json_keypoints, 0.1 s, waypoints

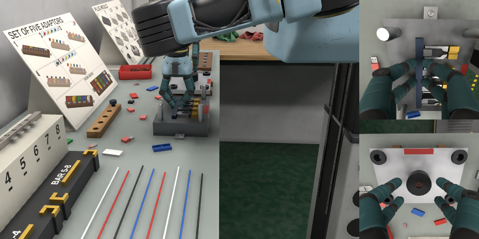R 322 -380 91, 0 0 -100, 1 100 0, 55, tips 19 -36 131, 19 35 131, -19 35 131, -19 -36 131. L 341 -118 51, 0 0 -100, -100 1 0, 5, tips 19 11 130, 19 -10 130, -19 -10 130, -19 11 130. Base. Camera 239 819 392, 10 -92 -39, -100 -10 -2
{"right": {"points": [322.2, -380.9, 211.0, 321.4, -417.9, 90.9, 322.0, -343.1, 91.1], "thumb": [18.7, -35.6, 130.9], "index": [18.6, 35.5, 131.1], "middle": [-18.6, 35.3, 130.8], "ring": [-18.6, -35.6, 130.9]}, "left": {"points": [340.5, -117.9, 171.3, 328.1, -117.8, 51.2, 353.2, -118.0, 51.3], "thumb": [18.7, 10.9, 130.3], "index": [18.6, -10.4, 130.1], "middle": [-18.6, -10.4, 130.1], "ring": [-18.6, 10.7, 130.2]}, "base": [0.0, 0.0, 0.000]}

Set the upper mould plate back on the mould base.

{"right": {"points": [321.7, -381.1, 177.0, 321.4, -418.1, 56.8, 322.0, -342.9, 57.2], "thumb": [18.7, -36.3, 130.6], "index": [18.6, 36.2, 130.4], "middle": [-18.6, 35.7, 130.8], "ring": [-18.6, -35.8, 130.6]}, "left": {"points": [340.8, -118.3, 172.4, 330.4, -118.5, 52.5, 350.4, -118.6, 52.4], "thumb": [18.9, -12.1, 118.3], "index": [19.6, 26.6, 103.1], "middle": [-17.6, 27.6, 100.1], "ring": [-17.6, -28.3, 99.2]}, "base": [0.0, 0.2, 0.000]}
